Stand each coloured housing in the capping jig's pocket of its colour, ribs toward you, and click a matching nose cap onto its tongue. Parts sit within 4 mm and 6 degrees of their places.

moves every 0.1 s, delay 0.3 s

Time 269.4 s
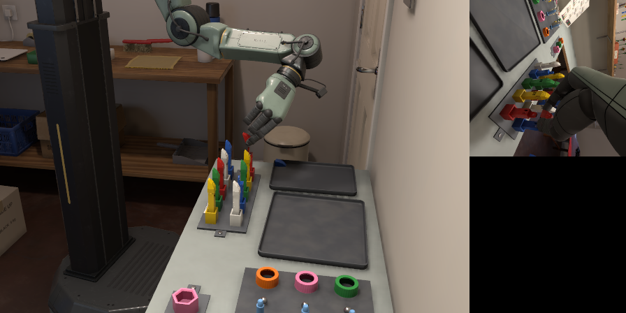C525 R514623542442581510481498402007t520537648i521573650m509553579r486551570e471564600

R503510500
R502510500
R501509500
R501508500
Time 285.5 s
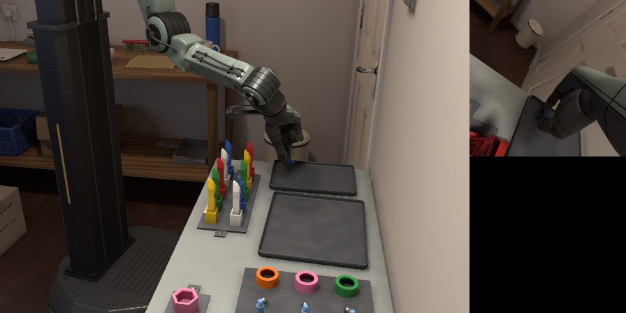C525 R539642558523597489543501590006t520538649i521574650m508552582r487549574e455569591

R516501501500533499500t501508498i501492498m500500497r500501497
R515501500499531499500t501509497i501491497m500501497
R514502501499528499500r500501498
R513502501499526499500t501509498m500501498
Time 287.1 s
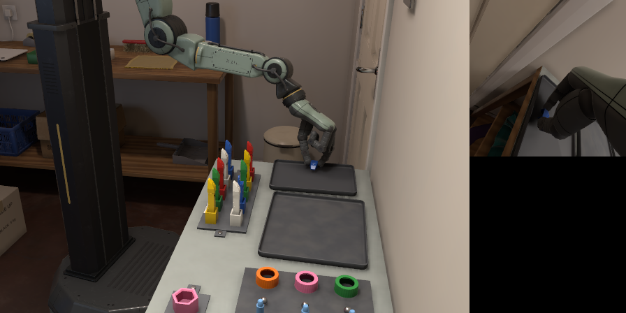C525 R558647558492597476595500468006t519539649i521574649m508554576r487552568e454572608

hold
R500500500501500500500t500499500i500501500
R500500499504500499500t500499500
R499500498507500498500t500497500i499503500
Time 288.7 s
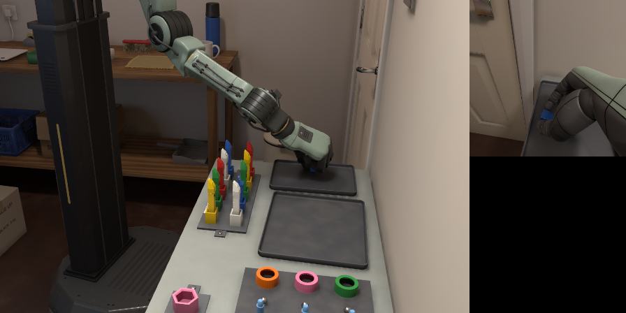C525 R557648557517585550595500467013t519534649i520579650m508553584r487548578e460565587

Rm500500503
Rm500500503
hold
Rm500500502
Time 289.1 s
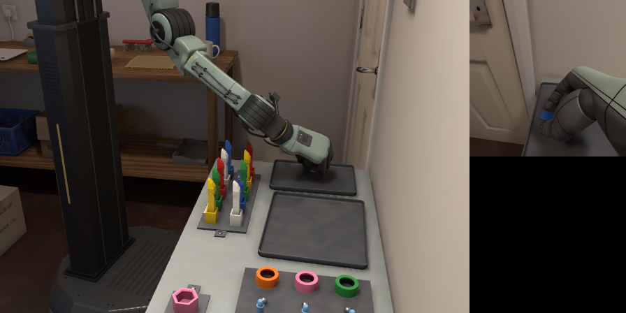C525 R557648557518583553595500467013t519534649i520579650m508553587r487548579e461564585

R499501501
hold
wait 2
R501500500500498500500
R501499501500496500500
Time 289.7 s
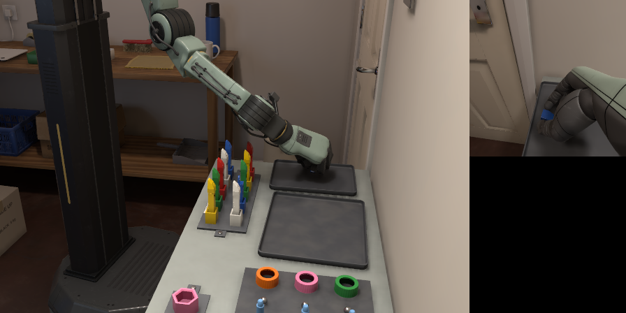C525 R557648557518583553595500467013t519534649i520579650m508553589r487548579e460565585

R501500501500496500500
R501501500500497500500t500502500
Rt500505500i500497500
R500501500
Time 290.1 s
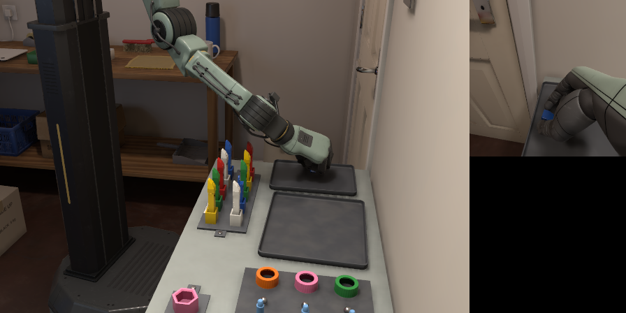C525 R557648557516583553596500472013t519534649i520579650m508553589r487548579e462563583

R500501500t500505500i500496500
Rt499505500i500496500
hold
Rt499503499i500498499
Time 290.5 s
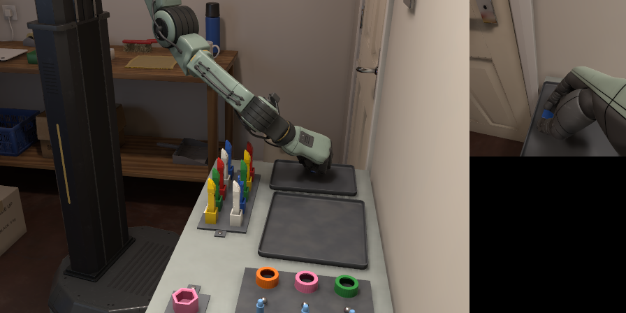C525 R557649557515583554596500473008t520538649i521576650m508553589r487548579e463562582

R500500500t500506497i501495498m500500498r500500498
R499494499499501500500t500510496i501491497m500500496r500500496
R498487498498502501500t500508498i501493498
R493487496495506502500t500504499i500496499m500500496r500500496
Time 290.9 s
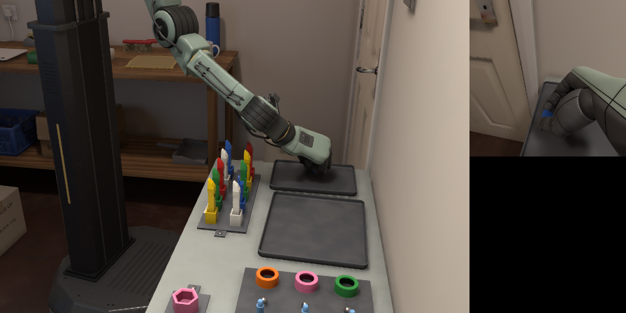C525 R557649557515583554596500473006t520539649i521575650m508553589r487548579e463562583

R490490492493510503500t501505499i501495499m500500496r500500497
R489492491492512504500t501506499i501494499m500500496r500500497
R487492489490514505500t501508498i501492498m500500496r500501497
R483491485488516506500t501509498i501491498m500500496r500501497
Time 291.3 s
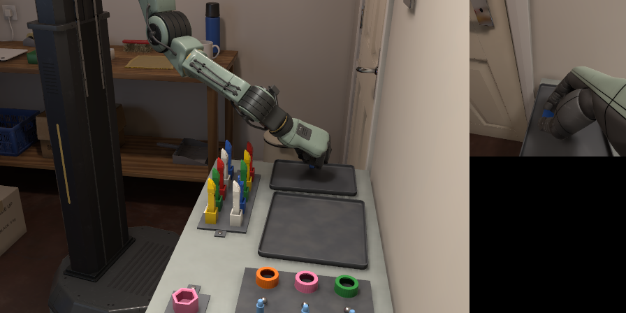C525 R554644555517587546593501464006t519539648i521575650m508553584r487548574e455568591

R480489482487518508500r500501497
R479487479488519509500t501510497m500500497r500501497
R478485477488519511500i501491497m500501497r500501498
R477485476489519512500
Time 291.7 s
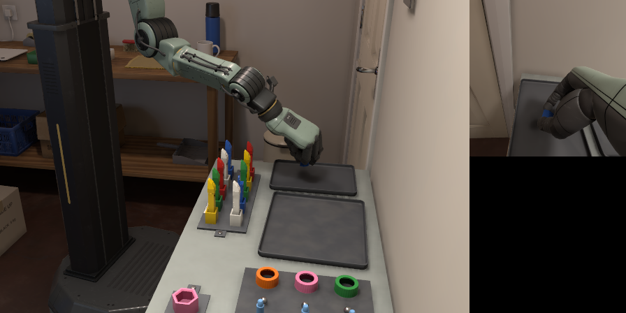C525 R547640547518595526582501442005t520540648i521575650m508553579r487549570e445574601

R477483473489521513500t501509498r500502499
R475482471489522515500
R473480468490523517500
R471480465491525520500
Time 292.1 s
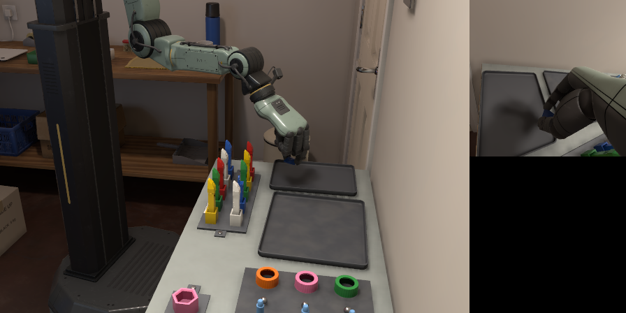C525 R536633535506600506560501420005t520540648i521575650m508554576r487551568e443575606

R471480462493526521500
R470483460495527523500
R472488462497525522500
R478495469499520518500
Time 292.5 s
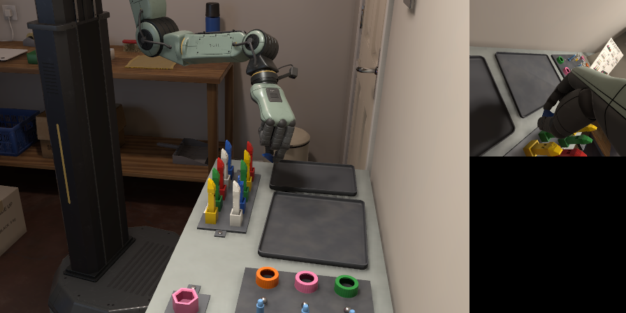C525 R522624519479598495526501403005t520540649i521575650m508554576r487552567e452572600

R481501475500516514500
R484505481501513511500
R489508487501509508500
R494506493500505505500
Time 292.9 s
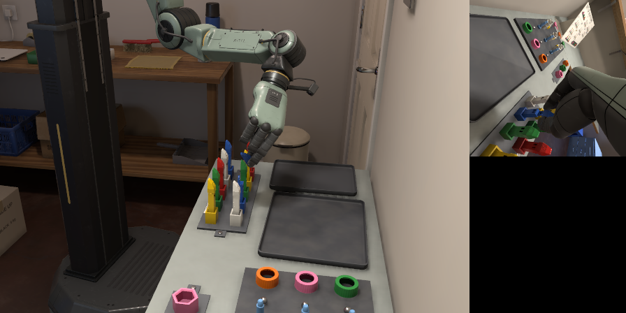C525 R511621505454589504493501400005t520540649i521575650m508554576r487552567e467562586

R498502497t502508498i501492498
Rt502507498i501493498
R500500501t501504499i500497499m500500501r500499501
Rm500499503r500499503
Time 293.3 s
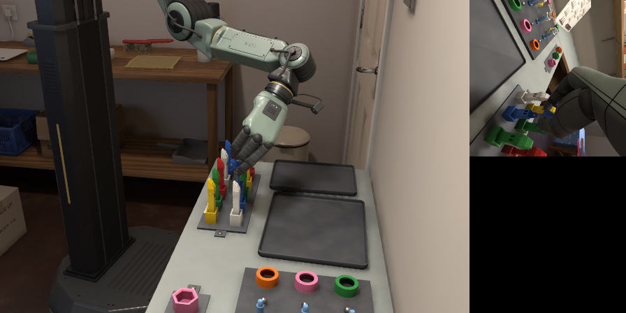C525 R507623501448585509484500401005t520540649i521575650m508554576r487552567e473557580

R501503500t501507498i501493498m500499502r500499502
R502506500499501501500t501508498i501491498
R502508501499502501500m500501498r500500499
R502508501499502500500r500501498
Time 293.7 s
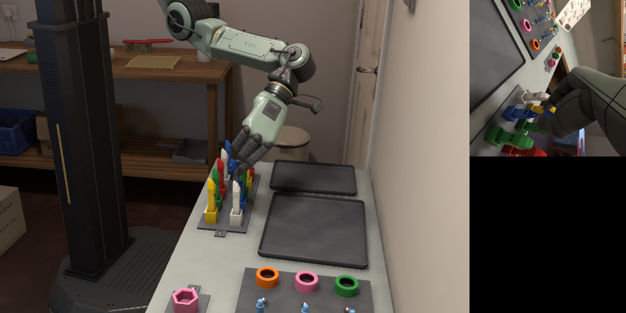C525 R507624502448585509484500401005t520540649i521575650m508553578r487551569e473557580

R501509500
R501509500
R501509500
R501509500
